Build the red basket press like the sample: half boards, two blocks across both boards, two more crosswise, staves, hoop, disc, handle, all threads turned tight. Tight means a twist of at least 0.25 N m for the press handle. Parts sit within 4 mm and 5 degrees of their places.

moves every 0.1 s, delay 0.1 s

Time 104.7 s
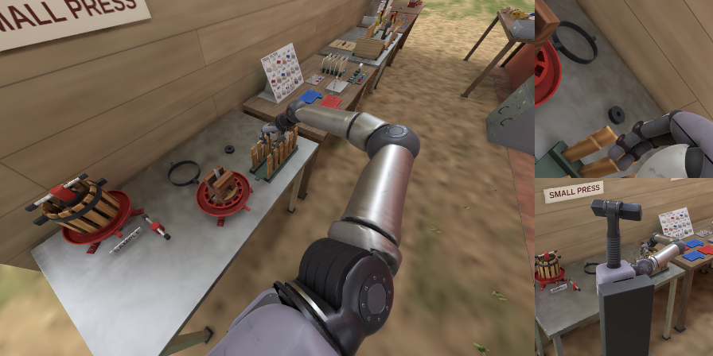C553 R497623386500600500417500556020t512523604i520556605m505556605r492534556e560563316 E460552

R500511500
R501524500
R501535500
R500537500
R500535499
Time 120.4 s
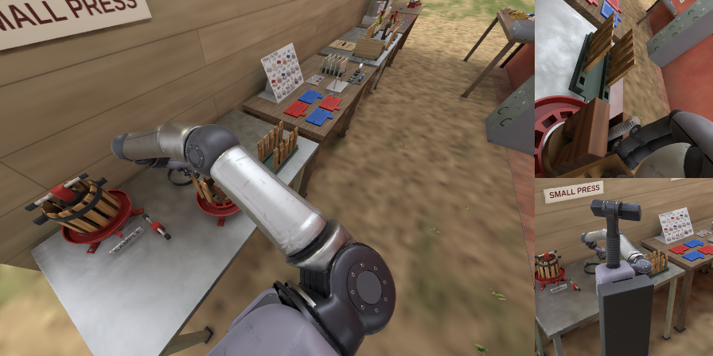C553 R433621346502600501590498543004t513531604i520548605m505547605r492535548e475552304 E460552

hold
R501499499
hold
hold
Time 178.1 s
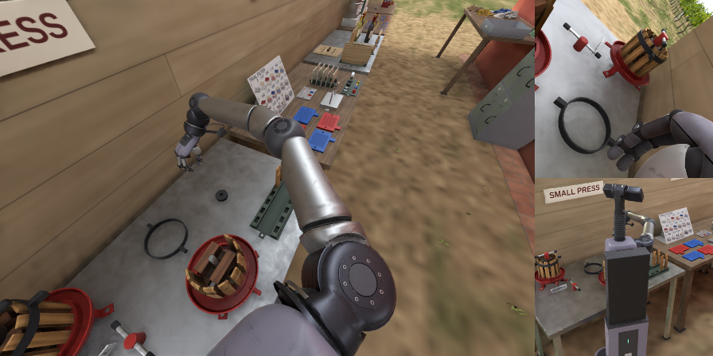C553 R435615350500600499430499429020t513523605i520555606m506555605r492534555e507565325 E460552

R562510514501530500500
R569513515500534500500
R571514515500535500500
R571514515500536500500e577508480
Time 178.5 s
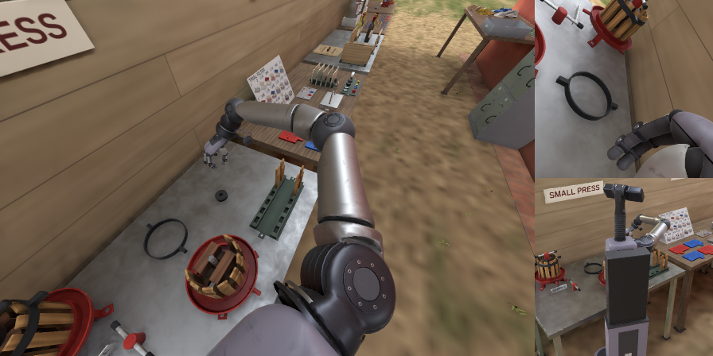C553 R456618356499600499409499459020t513523605i520555606m506556605r492534555e532562326 E460552

R571514515500536499500e571515475
R571514516500536499500
R571514516500536499500
R569513516500535499500
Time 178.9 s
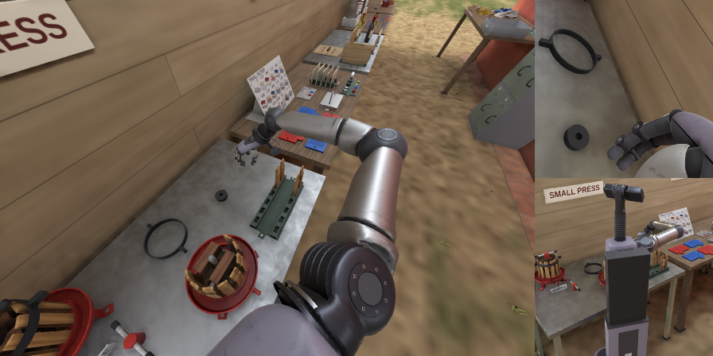C553 R481624362500600500400500502020t513523605i520555606m506556605r492534555e557567318 E460552

R566513515500533500500
R555511513500528500500
R542509510500521499500
R523504506500512499500
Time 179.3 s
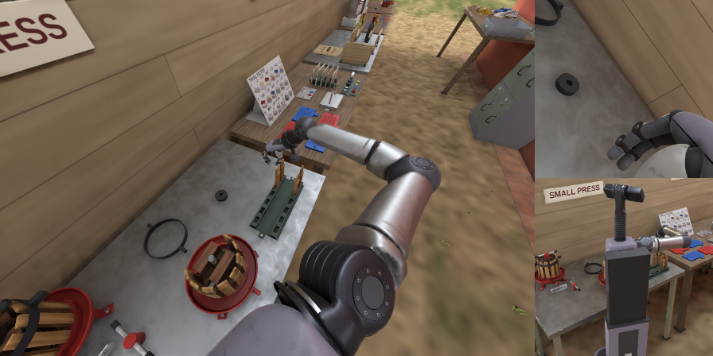C553 R503628367499600500408499539020t513523605i520555606m506556605r492534555e573575306 E460552

hold
hold
hold
R500499499
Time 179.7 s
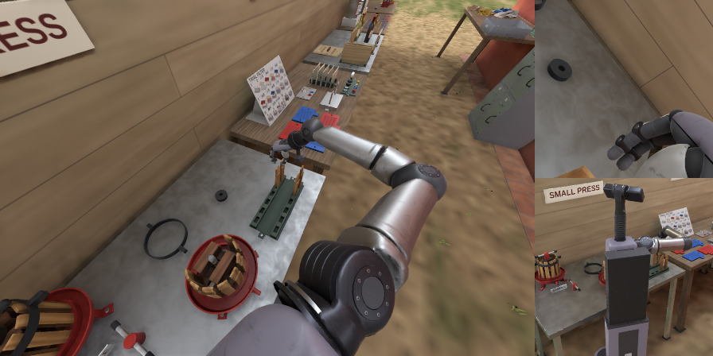C553 R507629368500600500411500546020t513523605i520555606m506556605r492534555e576578303 E460552

hold
R499504500
R497512501
R497520501
R497524501
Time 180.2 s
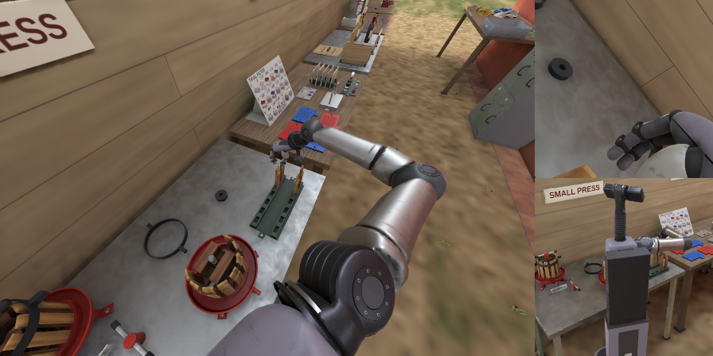C553 R507631369500600500411500546020t513523605i520555606m506556605r492534555e576577304 E460552

R499524500
R499522500
R499517499t500505500i500494500m500495500
R499510499
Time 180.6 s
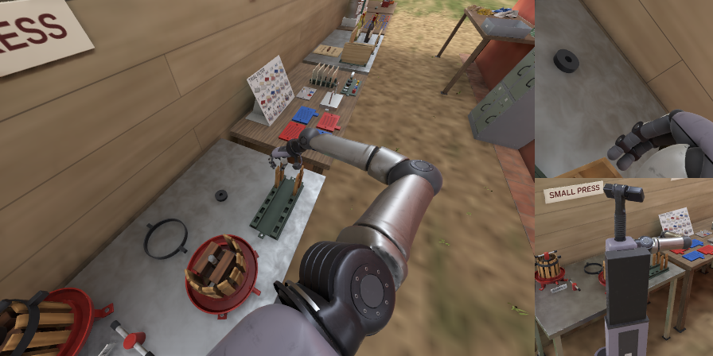C553 R507640369500600500411500546020t513523605i520555606m506556605r492534555e574577306 E460552

Rt500505500i500493500m500495500
Rt500505500i500493500m500495500
Rt500505500i500493500m500495500
Rt500503500m500495500
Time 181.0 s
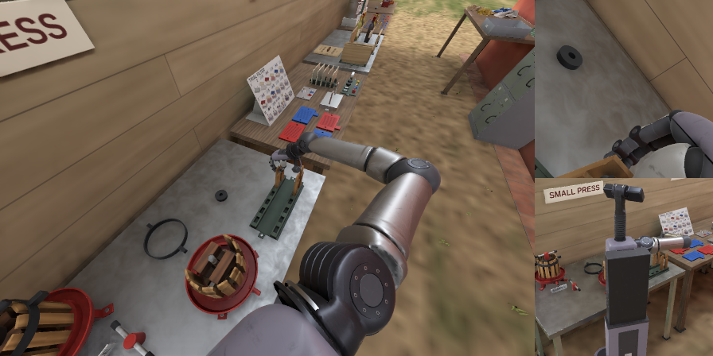C553 R507642369500600500411500546007t513529605i520547606m506549605r492534555e574577306 E460552

Rt500500499i500498499m500494500
Rt500506498i499494498m500498499
Rt501512496i499494498m499498498r500500499
Rt501518495i499494498m499498498r500500497
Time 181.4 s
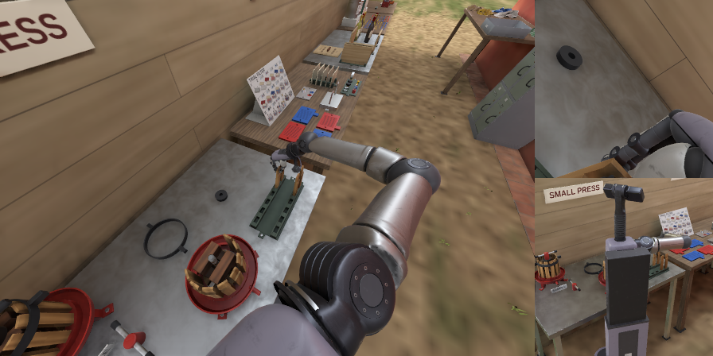C553 R507642369500600500411500546005t513527605i520544606m506545606r492534555e574577306 E460552

hold
Rt501515495i498494498m500497498
Rr500500498
hold
R499500500
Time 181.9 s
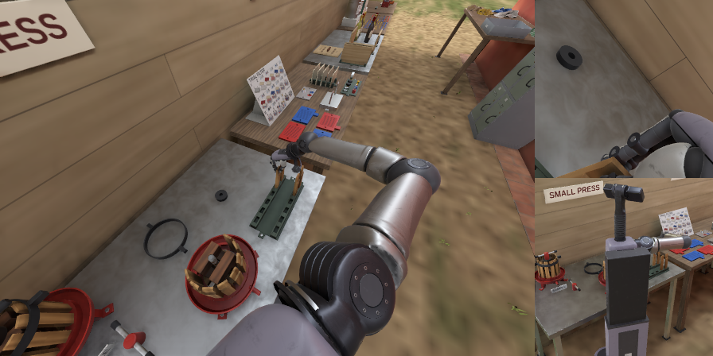C553 R507642369500600500411500546004t513529605i521544606m505546605r492534552e574577306 E460552

Ri498493497r500500498
hold
hold
R499486499r500501498
R498472497500498500500
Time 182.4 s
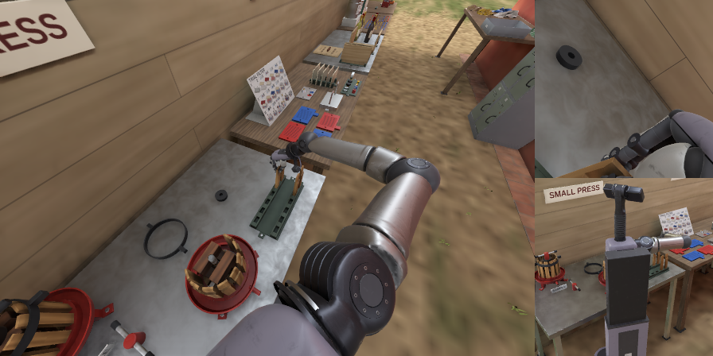C553 R507642369500600500411500546004t513529605i520544606m505546604r492534549e574576306 E460552

R491461489501489500500
R484462479500478500500
R475470469500467500500t503515495i498495498r500501499
R470480464500460500500
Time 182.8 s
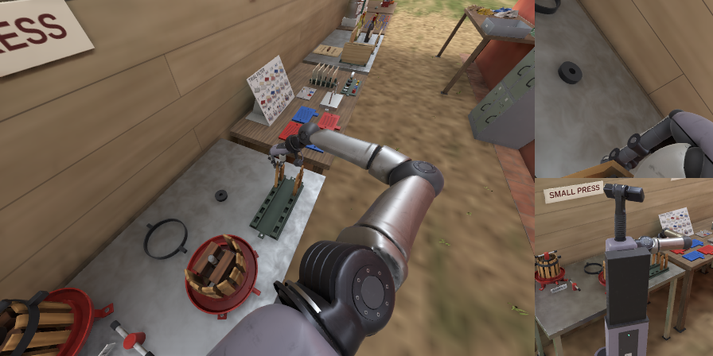C553 R503630365500600500405500531003t511529605i520542606m505547605r492535548e574576306 E460552

R468487461500456500500
R468489461500455500500
R468489460499455500500
R468489460499455500500
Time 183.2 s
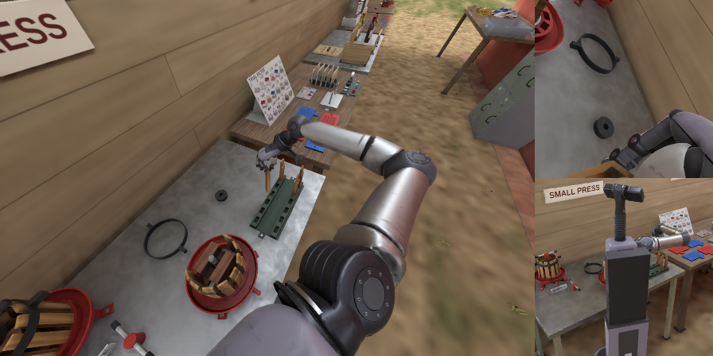C553 R494625353500600501401500486004t511529605i519543606m505547605r492536547e570573309 E460552

R468489460499455500500t505515495i499496498
R468490460500455500500
R468490460500455500500e461486521
R467491460499455500500e456486520
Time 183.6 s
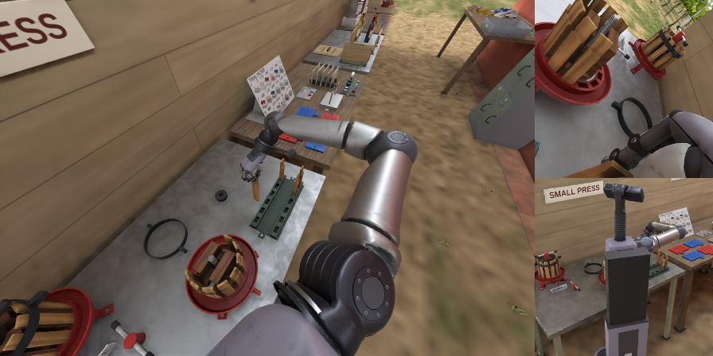C553 R483622339500600500423500436004t511529605i520543606m505547605r492536547e560566317 E460552

R467492460499455500500e453487518
R467493460499455500500
R468494460500456500500
R468495460500456500500
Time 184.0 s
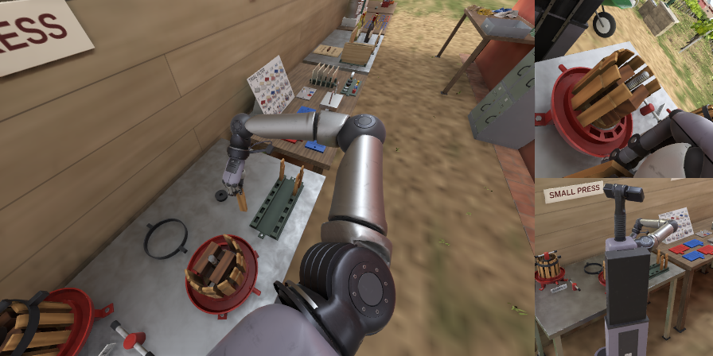C553 R472619326501600500469500405004t511529605i520543606m505547605r492536547e543561324 E460552

R468496459499456500500
R468496459499455500500
R468498459499455500500t506516495
R468499459500455500500e437500492
